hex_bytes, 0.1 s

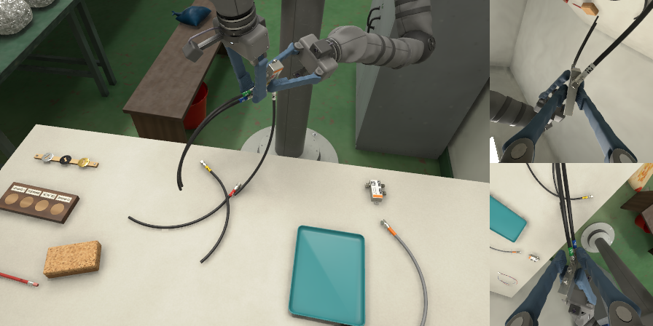R -1 477 570, 13 98 12, -65 -1 76, 22. L 35 468 594, -76 -12 -64, 56 39 -74, 16. Camera 753, -3 78 62, 100 4 0

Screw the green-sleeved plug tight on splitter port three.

800800800800800800FF3800800800800800800FF7
